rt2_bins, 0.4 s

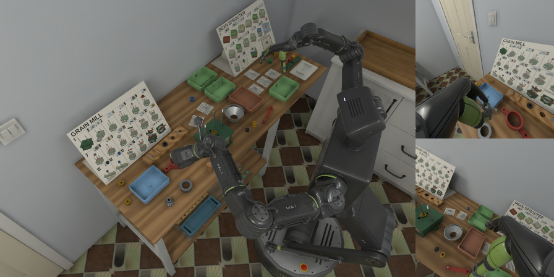R 435 -312 316, 4 25 -97, 98 -18 0, 96, tips 15 -12 123, 21 106 124, 4 106 125, -13 107 122, -28 104 102. L 609 264 239, 38 -32 -87, -65 -76 -1, 8, tips 16 -30 124, 16 -60 125, 7 -45 63, -10 -42 56, -22 -42 51. Base. Camera 189 808 1287, 27 -52 -81, -89 -45 -1

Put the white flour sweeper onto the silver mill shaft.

0 128 127 128 128 128 128 0 128 128 128 128 128 128 128 128 128 128 128 128 128 128 128 122 63 149 128 127 161 255 128 128 129 128 127 129 128 128 128 128 128 128 128 128 128 128 128 128
